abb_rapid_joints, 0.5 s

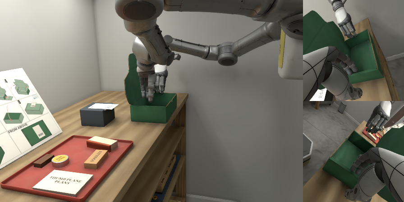R joints 49 39 -31 79 91 -90 -66, 677 -217 937, 1 1 -100, -19 98 0, 49, tips 14 21 134, 25 86 135, 6 86 135, -11 80 130. L joints 84 58 -101 120 56 -30 39, 590 78 978, 0 0 -100, -52 86 0, 43, tips 14 -21 134, 25 -80 136, 7 -80 135, -11 -81 132. Torso joints 779. Base. Camera 126 950 1226, 45 -85 -26, -89 -46 -4
T_ROB_R: MoveAbsJ [49.5,39.1,-30.8,78.6,91.0,-90.0,-65.7], vmax, fine, tool0;
T_ROB_R: g_MoveTo 48.7;
T_ROB_R: Set_thumb [13.8,21.4,134.3];
T_ROB_R: Set_index [24.9,86.5,135.0];
T_ROB_R: Set_middle [6.1,86.2,134.9];
T_ROB_R: Set_ring [-11.3,79.9,130.1];
T_ROB_L: MoveAbsJ [83.7,58.1,-100.8,119.7,55.8,-29.5,39.1], vmax, fine, tool0;
T_ROB_L: g_MoveTo 42.5;
T_ROB_L: Set_thumb [13.7,-21.4,134.4];
T_ROB_L: Set_index [24.8,-79.9,135.7];
T_ROB_L: Set_middle [6.6,-80.4,135.3];
T_ROB_L: Set_ring [-11.4,-80.6,131.5];
Set_torso [779.2];
Set_base [0.0,0.0,0.0];

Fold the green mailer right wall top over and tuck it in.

T_ROB_R: MoveAbsJ [49.2,38.1,-31.8,76.3,90.0,-89.4,-67.2], vmax, fine, tool0;
T_ROB_R: g_MoveTo 47.4;
T_ROB_R: Set_thumb [14.1,21.1,134.3];
T_ROB_R: Set_index [24.9,85.1,135.0];
T_ROB_R: Set_middle [7.1,83.9,136.0];
T_ROB_R: Set_ring [-11.3,79.8,130.6];
T_ROB_L: MoveAbsJ [83.9,57.7,-101.0,119.1,56.6,-29.2,38.6], vmax, fine, tool0;
T_ROB_L: g_MoveTo 42.3;
T_ROB_L: Set_thumb [14.0,-21.2,134.5];
T_ROB_L: Set_index [25.1,-79.9,135.8];
T_ROB_L: Set_middle [6.5,-80.0,135.5];
T_ROB_L: Set_ring [-11.4,-80.9,130.8];
Set_torso [778.3];
Set_base [0.1,0.1,0.0];
